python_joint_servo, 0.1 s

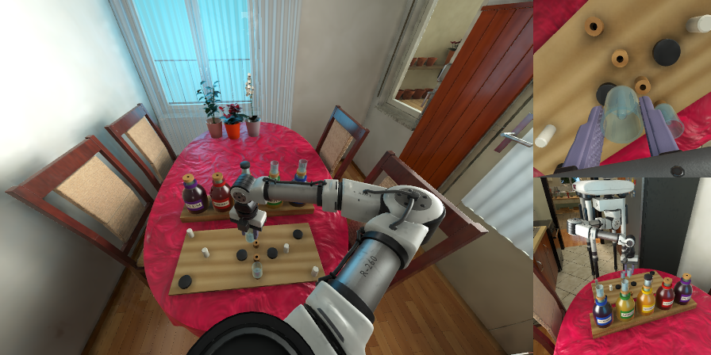R joints 67 99 -98 128 92 -79 92, 618 -30 906, 1 -1 -100, -53 -85 0, 35. Torso joints 669. Base. Head -11 40. Camera 253 -17 1470, 75 -15 -64, -20 -98 0
arm.servo_j([1.177, 1.728, -1.707, 2.237, 1.603, -1.371, 1.611])
arm.gripper.move(0.035)
torso.move(0.669)
base.move(0.000, 0.000, 0.000)
head.move(-0.199, 0.698)

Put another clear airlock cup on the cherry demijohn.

arm.servo_j([1.080, 1.767, -1.643, 2.110, 1.694, -1.412, 1.577])
arm.gripper.move(0.031)
torso.move(0.668)
